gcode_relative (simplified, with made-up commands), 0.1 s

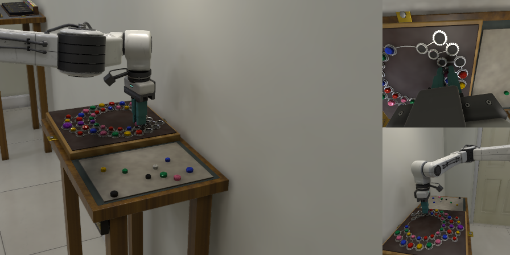R 856 -86 52, 0 0 -100, -9 -100 0, 12. Base. Camera 108 -1163 600, 61 69 -40, 76 -65 4

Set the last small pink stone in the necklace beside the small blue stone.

G91 G1 X-0.4 Y-0.7 Z-2.4 A0.0 B0.0 C0.0 S0.5
